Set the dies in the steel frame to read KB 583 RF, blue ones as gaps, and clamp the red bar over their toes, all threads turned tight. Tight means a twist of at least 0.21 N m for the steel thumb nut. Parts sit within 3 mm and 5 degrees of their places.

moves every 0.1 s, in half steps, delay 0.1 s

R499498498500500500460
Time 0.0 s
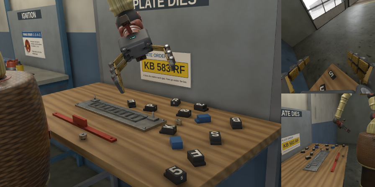C516 R503537429517550415405531500132e445410466

R502498517507498496460
R509498547518496491460
R517498582530496484500
R523500608541496483500
R527500624548498484460
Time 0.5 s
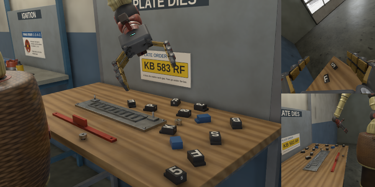C516 R505537438521558421407537502130e441408467

R530500629550500487460
R530502629549500494460
R529510627547502500463
R527524624547504502500
R525544618544506506500
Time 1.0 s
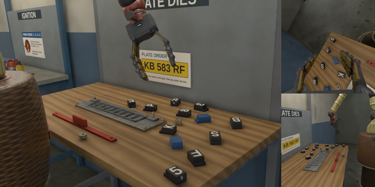C516 R513539474527583452411541520084e435402469

R522568604542508511500
R517590586541508517500
R512606564539510518500
R508616545538510520500
R503614528534510521500
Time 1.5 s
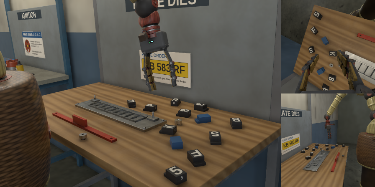C516 R518560497514597481410520538070e447411475

R500600513527508517500
R498574505520506512500
R496550500515504508500
R496526497510502506500
R498510496
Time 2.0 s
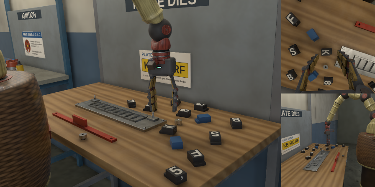C516 R519580501501600498411502545070e461426475

R501500497
hold
R498498496
R498498496
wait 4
R498494496
R497494495
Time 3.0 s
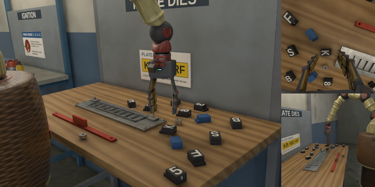C516 R518582501500600500411500545070e463427474

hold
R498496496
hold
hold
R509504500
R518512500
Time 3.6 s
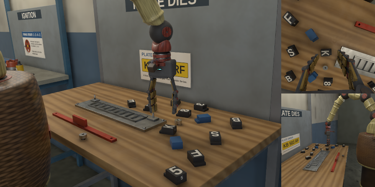C516 R518581500500600500411500545070e462427474

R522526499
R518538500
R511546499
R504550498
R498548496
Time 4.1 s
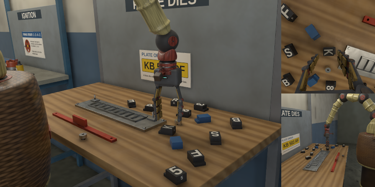C516 R523591501500600500411500545070e467434475

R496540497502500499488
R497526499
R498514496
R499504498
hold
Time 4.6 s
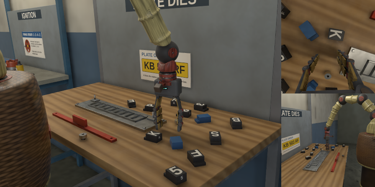C516 R523599501500600500411500545065e471441477

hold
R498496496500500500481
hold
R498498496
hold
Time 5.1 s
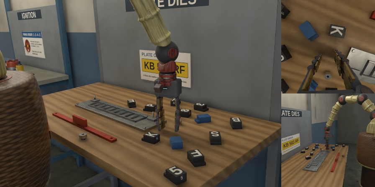C516 R523599501500600500411500545044e471442477

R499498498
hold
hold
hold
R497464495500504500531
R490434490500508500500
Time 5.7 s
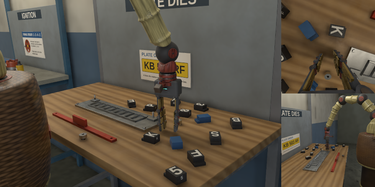C516 R523599501500600500411500545039e471442477

R464422462500516500500
R430442433500522500500
R421474424500522500500
R432502437500520500500
R457524457499514503500
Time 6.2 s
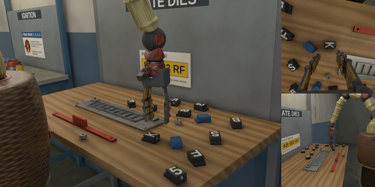C516 R510587489501600501419500558064e462426470

R480528479499510503500
R494518492
R496506497
hold
hold
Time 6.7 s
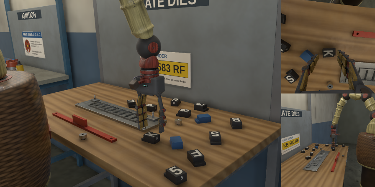C516 R506592485500600500423500563070e463428468

hold
hold
hold
hold
R498510496
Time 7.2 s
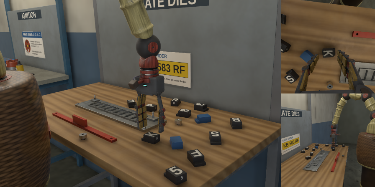C516 R506592485500600500423500563070e463428468

R497524495
R497532495
R501530497501500497488
R499520498
R496510497
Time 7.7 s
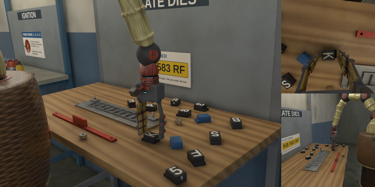C516 R506599485500600500423500563070e466433469

R499500498500500500500
hold
hold
R499498498500500500481
hold
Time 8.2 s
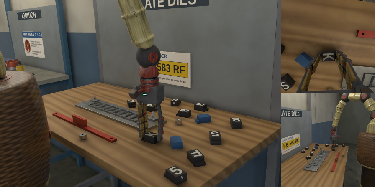C516 R506599485500600500423500563057e466434469

R498498496
R498498496
hold
hold
hold
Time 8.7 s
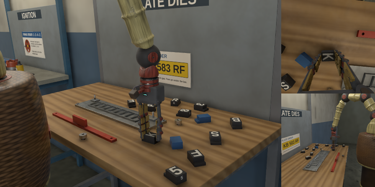C516 R506600485500600500423500563047e466434469

hold
R499498498500500500490
hold
hold
hold
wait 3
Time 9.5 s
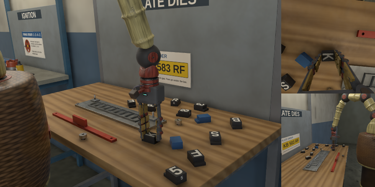C516 R506600485500600500423500563047e466434469

R497468499500502500500
R493438504500508500500
R478418532502522499500
R457426564500538500500
R440450591500546500500
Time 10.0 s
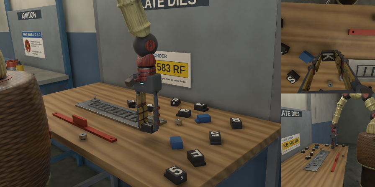C516 R503588489501600500430500571047e461427469

R433474604499548503500
R430492607501548502500
R433496608501548502500
R430498607503548501500
R428498607503548501500
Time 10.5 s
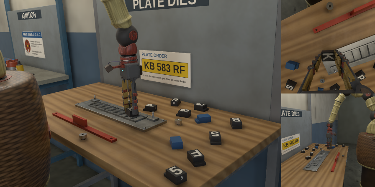C516 R487584516500600499465501594047e449422484

R428496607502548499500
R430496607503548501500
R431498609503550501500
R431498609501550502500
R431498609501548502500
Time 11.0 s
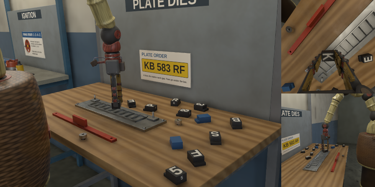C516 R470584541501600500503500600047e437424500

R431498609503548501500
R430498607502548499500
R429496608502548499500
R429496608503548501500
R432496607503548501500
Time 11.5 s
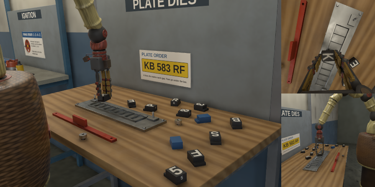C516 R451584572501600499548500588047e424429515

R441500593503542501500
R451502574503534501500
R468510546503524501500
R484512525502516499500
R494512506
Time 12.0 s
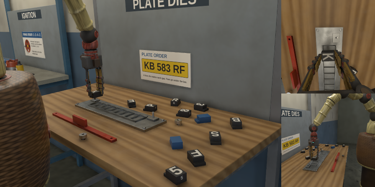C516 R439585591500600500571500570047e416437525

R498502501
hold
hold
hold
hold
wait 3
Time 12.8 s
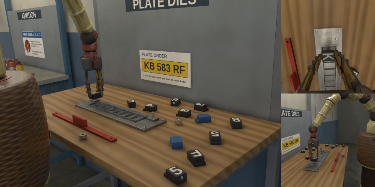C516 R438587593500600500573500568047e416439526

R496502497500502500500
R493510499
R493522499
R497528499
R499528498
R499526498
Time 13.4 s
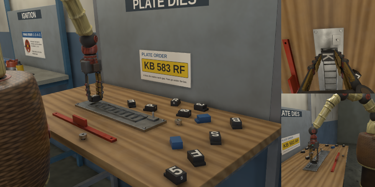C516 R438591593500600499574500567047e416442528

R498518496
R498512496
hold
R498500496
hold
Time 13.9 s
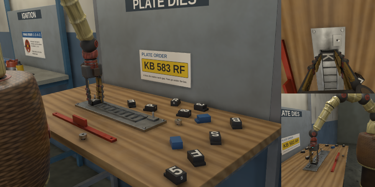C516 R438596593500600500574500567047e416446529

hold
R498500496500500500512
hold
hold
hold
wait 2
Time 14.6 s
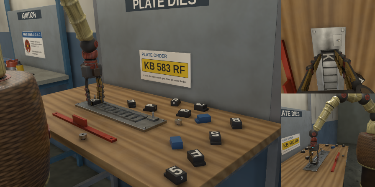C516 R438597593500600500574499567057e416446529

R501482497
R504454495500502500500
R527436483500506500511
R562442460500510500500
R595464440499514503500
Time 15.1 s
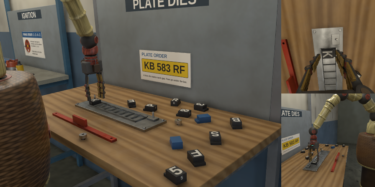C516 R440590593501600500575499566059e416440527

R608484435499516503500
R612494438500516500500
R609498437499514498500
R608498438499514498500
R608496435499514498500
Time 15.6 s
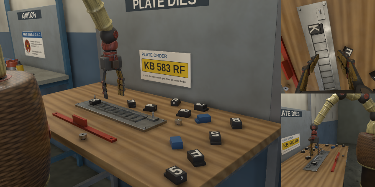C516 R464586579499600501582500557070e432436517

R610496434499514498500
R611496436499514498500
R609496437499516498500
R609496437499516498500
R609496437499514498500
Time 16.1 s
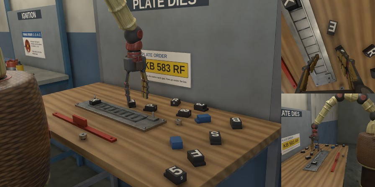C516 R492586563499600500589500546070e448439508

R611496436502514499500
R609496437502514499500
R611496436499516498500
R609496437499514498500
R609498437499514498500
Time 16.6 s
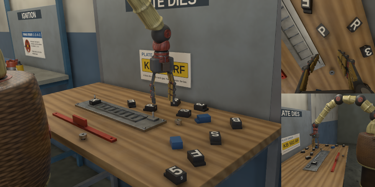C516 R523586546499600500595501532070e463444498

R609496437501514497500
R609498437499516498500
R600502442499514498500
R585512450499512498500
R558518464501508497500
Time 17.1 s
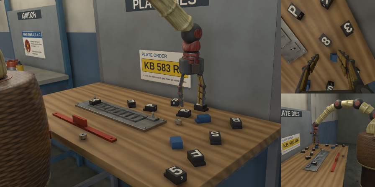C516 R549586531499600500598501521070e476456488

R530522480501506497500
R511516492
R500510496
hold
hold
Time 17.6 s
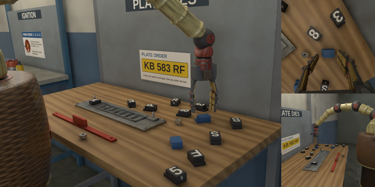C516 R560591525500600500599500515070e481464485

hold
hold
R501510497
R502524499
R501532497
R501528497500500500488
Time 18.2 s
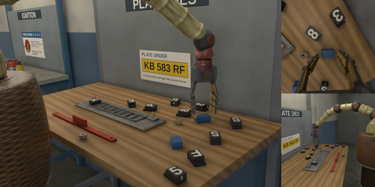C516 R560594525500600500599500515070e481467485

R501518497
R496510497502502499469
hold
R495498496500500500500
R498498496
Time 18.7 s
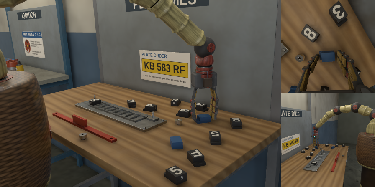C516 R561599525500600500599500515068e482470486

hold
hold
hold
hold
hold
